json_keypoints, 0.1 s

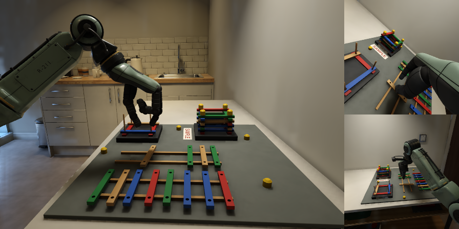R 541 208 111, 0 0 -100, 100 8 0, 9, tips 19 36 148, 21 77 150, 8 53 90, -14 49 80. Base. Camera 605 -366 284, 2 96 -26, 100 -3 -2
{"arm": {"points": [541.1, 207.7, 230.6, 526.4, 207.1, 110.6, 555.8, 209.5, 110.6], "thumb": [19.4, 36.1, 148.2], "index": [20.9, 76.8, 150.0], "middle": [8.2, 52.5, 89.7], "ring": [-13.7, 48.7, 79.5]}, "base": [0.0, 0.0, 0.000]}

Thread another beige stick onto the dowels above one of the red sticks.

{"arm": {"points": [548.5, 191.6, 207.3, 534.1, 193.8, 87.3, 563.3, 189.7, 87.3], "thumb": [19.6, 36.7, 148.2], "index": [20.9, 76.6, 150.0], "middle": [8.1, 52.6, 89.9], "ring": [-13.7, 48.5, 79.4]}, "base": [-0.2, 0.0, 0.000]}
